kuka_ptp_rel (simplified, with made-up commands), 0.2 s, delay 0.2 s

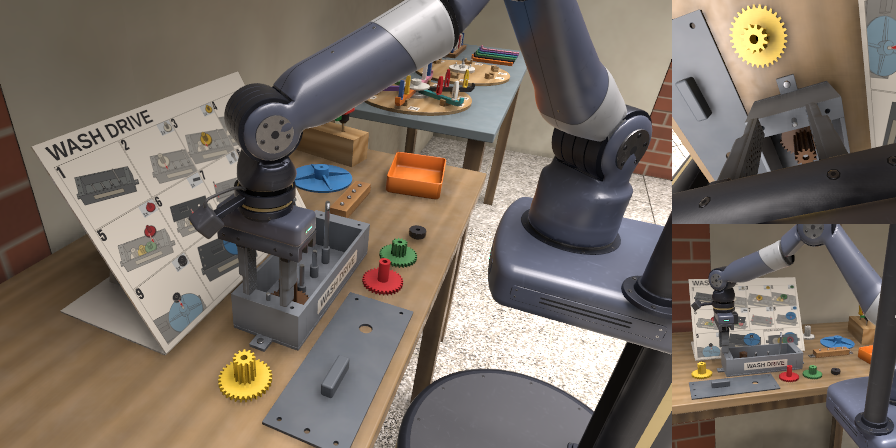R joints -49 51 64 0 65 -41, 422 424 91, 0 0 -100, 100 0 0, 44. Torso joints 496. Base. Camera 154 855 493, 33 -79 -51, -91 -41 4

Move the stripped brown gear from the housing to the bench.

PTP_REL {A1 1.66, A2 -0.79, A3 3.40, A4 -0.01, A5 -2.60, A6 -1.66}
